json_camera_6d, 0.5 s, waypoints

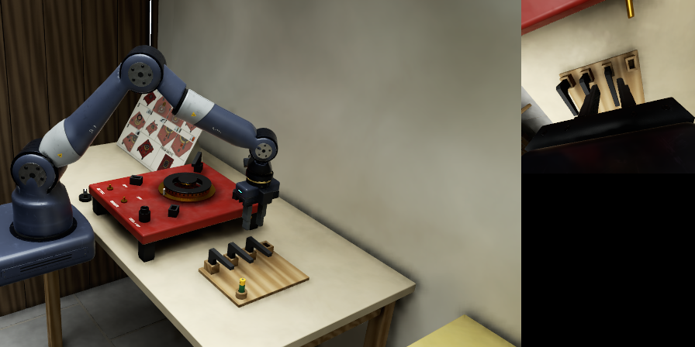R -20 130 1546, -12 90 43, 78 -18 59, 34. Base. Camera 870, 9 -91 -41
{"arm": {"position": [-0.020, 0.130, 1.546], "rotation": [-0.608, -0.406, 0.682, 0.785, -0.177, 0.594], "gripper": 0.034}, "base": [0.000, 0.000, 0.000]}

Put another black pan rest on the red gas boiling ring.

{"arm": {"position": [-0.026, 0.184, 1.573], "rotation": [-0.607, -0.405, 0.684, 0.786, -0.177, 0.592], "gripper": 0.034}, "base": [0.000, 0.000, 0.000]}
